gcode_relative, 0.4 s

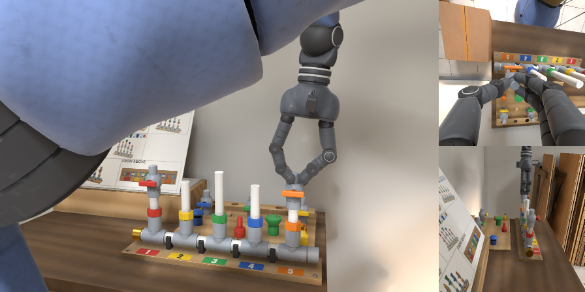R 611 -265 1021, -5 13 -99, -26 96 14, 5, tips 0 -14 176, 15 12 177, -15 16 178. Camera -35 -471 1168, 85 51 -14, 51 -86 -1

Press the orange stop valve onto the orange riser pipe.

G91 G1 X0.1 Y-0.4 Z7.7 A0.0 B0.0 C0.0 S0.0
